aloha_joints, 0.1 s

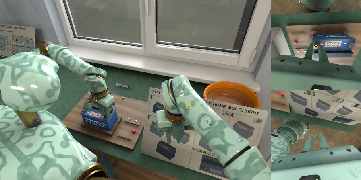R joints 129 64 -91 129 -112 123 -16, 401 -263 228, 0 -1 -100, 63 -77 1, 21. L joints 120 29 -99 124 -110 97 -117, 407 78 135, 1 -1 -100, 2 100 -1, 18. Torso joints 197. Base. Camera 56 -415 772, 57 49 -66, 60 -80 -8
[2.091, 0.503, -1.735, 2.159, -1.923, 1.687, -2.046, 0.17, 2.257, 1.117, -1.595, 2.247, -1.954, 2.153, -0.278, 0.19, 0.197, 0.000, 0.000, 0.000]

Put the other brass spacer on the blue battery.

[2.102, 0.505, -1.727, 2.159, -1.911, 1.695, -2.052, 0.17, 2.257, 1.117, -1.595, 2.247, -1.953, 2.153, -0.278, 0.19, 0.197, 0.000, 0.000, 0.000]
